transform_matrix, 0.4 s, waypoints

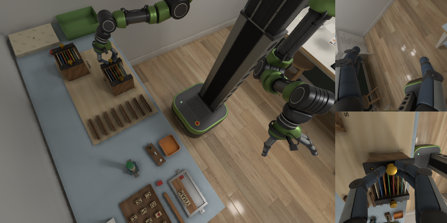R 662 -331 151, -14 0 -99, -99 -2 14, 20, tips 0 -20 145, 12 16 146, -12 18 146. L 336 534 350, -18 68 -71, 67 -45 -59, 126, tips 0 75 145, 12 -74 147, -12 -74 147. Base. Camera 812 358 917, -30 -30 -91, -83 55 9
right matrix: 0.020 -0.990 -0.138 0.662 -1.000 -0.019 -0.005 -0.331 0.002 0.138 -0.990 0.151; gripper: 0.020; thumb: 0.000 -0.020 0.145; index: 0.012 0.016 0.146; middle: -0.012 0.018 0.146
left matrix: 0.721 0.670 -0.179 0.336 0.584 -0.447 0.677 0.534 0.374 -0.592 -0.714 0.350; gripper: 0.126; thumb: 0.000 0.075 0.145; index: 0.012 -0.074 0.147; middle: -0.012 -0.074 0.147
base: 0.000 0.000 0.000

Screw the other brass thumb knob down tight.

right matrix: 0.808 -0.583 -0.084 0.661 -0.589 -0.800 -0.113 -0.330 -0.001 0.141 -0.990 0.152; gripper: 0.027; thumb: 0.000 -0.023 0.145; index: 0.012 0.020 0.146; middle: -0.012 0.020 0.146
left matrix: 0.721 0.670 -0.179 0.336 0.584 -0.448 0.677 0.534 0.374 -0.592 -0.714 0.350
